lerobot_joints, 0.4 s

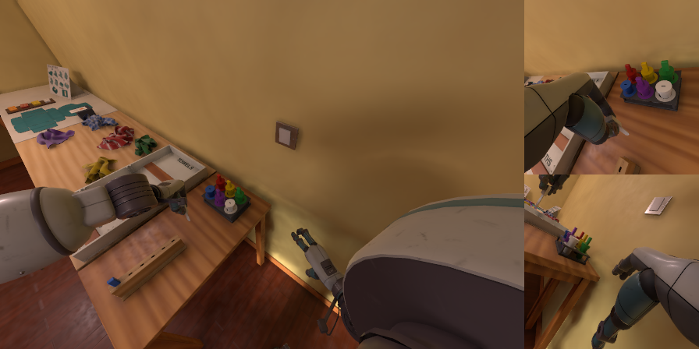R joints -46 -3 14 138 23 -8 -13, 278 -308 73, 57 -10 -82, 80 -14 58, 119, tips 21 -14 152, 30 130 154, 6 130 154. L joints 95 42 -100 121 41 -63 69, 603 13 207, 1 0 -100, -91 41 -1, 0, tips 21 -46 153, 24 -73 155, 9 -55 79. Torso joints 540. Camera 135 -43 742, 61 -37 -70, -52 -85 0
{"right_j1.pos": -45.5, "right_j2.pos": -3.0, "right_j3.pos": 14.3, "right_j4.pos": 138.5, "right_j5.pos": 23.3, "right_j6.pos": -8.4, "right_j7.pos": -12.8, "right_grip.pos": 100, "right_thumb_x.pos": 21.3, "right_thumb_y.pos": -13.6, "right_thumb_z.pos": 151.9, "right_index_x.pos": 29.9, "right_index_y.pos": 129.7, "right_index_z.pos": 153.6, "right_middle_x.pos": 5.8, "right_middle_y.pos": 130.3, "right_middle_z.pos": 154.5, "left_j1.pos": 94.8, "left_j2.pos": 41.7, "left_j3.pos": -99.8, "left_j4.pos": 121.3, "left_j5.pos": 40.9, "left_j6.pos": -62.8, "left_j7.pos": 68.6, "left_grip.pos": 0, "left_thumb_x.pos": 21.2, "left_thumb_y.pos": -46.2, "left_thumb_z.pos": 152.8, "left_index_x.pos": 24.0, "left_index_y.pos": -72.9, "left_index_z.pos": 154.6, "left_middle_x.pos": 8.8, "left_middle_y.pos": -55.3, "left_middle_z.pos": 79.0, "t1.pos": 540.2}

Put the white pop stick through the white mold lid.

{"right_j1.pos": -45.6, "right_j2.pos": -2.9, "right_j3.pos": 14.3, "right_j4.pos": 138.5, "right_j5.pos": 23.4, "right_j6.pos": -8.3, "right_j7.pos": -12.8, "right_grip.pos": 100, "right_thumb_x.pos": 21.2, "right_thumb_y.pos": -13.5, "right_thumb_z.pos": 151.9, "right_index_x.pos": 30.0, "right_index_y.pos": 129.5, "right_index_z.pos": 153.6, "right_middle_x.pos": 5.7, "right_middle_y.pos": 130.2, "right_middle_z.pos": 154.5, "left_j1.pos": 97.0, "left_j2.pos": 34.3, "left_j3.pos": -101.1, "left_j4.pos": 112.9, "left_j5.pos": 49.9, "left_j6.pos": -51.1, "left_j7.pos": 51.9, "left_grip.pos": 0, "left_thumb_x.pos": 23.2, "left_thumb_y.pos": -60.0, "left_thumb_z.pos": 148.0, "left_index_x.pos": 25.9, "left_index_y.pos": -59.5, "left_index_z.pos": 150.8, "left_middle_x.pos": 8.8, "left_middle_y.pos": -55.4, "left_middle_z.pos": 79.0, "t1.pos": 540.5}
